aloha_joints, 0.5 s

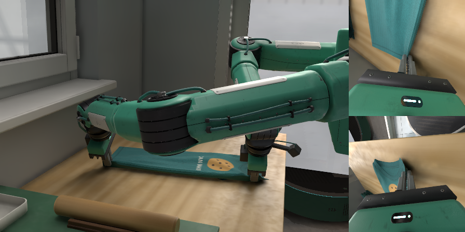R joints 91 -17 -112 103 -88 98 -79, 322 94 786, 16 -48 -86, -30 81 -50, 4. L joints 76 42 -87 73 103 -59 43, 734 240 785, 17 -46 -87, -29 82 -49, 3. Torso joints 545. Base. Camera 45 1070 1219, 47 -84 -26, -87 -50 4
[1.322, 0.738, -1.510, 1.271, 1.791, -1.025, 0.747, 0.03, 1.593, -0.305, -1.950, 1.803, -1.534, 1.707, -1.382, 0.03, 0.545, 0.000, 0.000, 0.000]

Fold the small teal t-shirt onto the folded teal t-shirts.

[1.324, 0.749, -1.500, 1.271, 1.805, -1.038, 0.737, 0.22, 1.598, -0.316, -1.938, 1.794, -1.522, 1.716, -1.383, 0.22, 0.545, 0.000, 0.000, 0.000]
